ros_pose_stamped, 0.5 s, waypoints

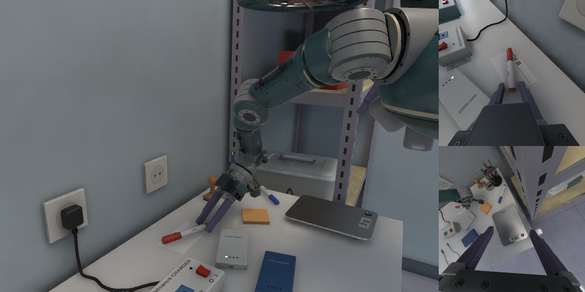R 326 -38 293, 18 38 -90, 37 -88 -30, 80. L 269 410 16, -35 61 -71, 87 50 0, 33. Camera -449 452 434, 96 -10 -28, -10 -99 2
right_pose: {position: {x: 0.3263, y: -0.0379, z: 0.2932}, orientation: {x: -0.961, y: -0.168, z: -0.127, w: 0.178}}
right_gripper: {position: 0.0800}
left_pose: {position: {x: 0.2690, y: 0.4100, z: 0.0163}, orientation: {x: -0.462, y: -0.801, z: -0.190, w: 0.331}}
left_gripper: {position: 0.0326}

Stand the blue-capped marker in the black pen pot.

right_pose: {position: {x: 0.3263, y: -0.0379, z: 0.2931}, orientation: {x: -0.961, y: -0.169, z: -0.127, w: 0.178}}
left_pose: {position: {x: 0.2857, y: 0.3768, z: 0.0476}, orientation: {x: -0.423, y: -0.839, z: -0.207, w: 0.274}}
left_gripper: {position: 0.0416}
